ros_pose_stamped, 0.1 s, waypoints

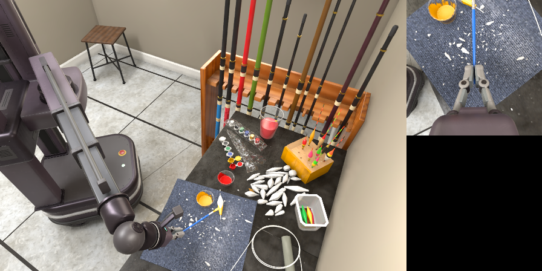R 437 -741 68, 61 23 -76, 35 -94 0, 2. Camera 428 -1068 841, 17 65 -74, 97 -26 -1
pose: {position: {x: 0.4372, y: -0.7411, z: 0.0682}, orientation: {x: -0.924, y: -0.168, z: -0.339, w: 0.060}}
gripper: {position: 0.0022}

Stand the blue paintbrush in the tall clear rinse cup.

pose: {position: {x: 0.4372, y: -0.7410, z: 0.0854}, orientation: {x: -0.928, y: -0.170, z: -0.327, w: 0.058}}
gripper: {position: 0.0000}
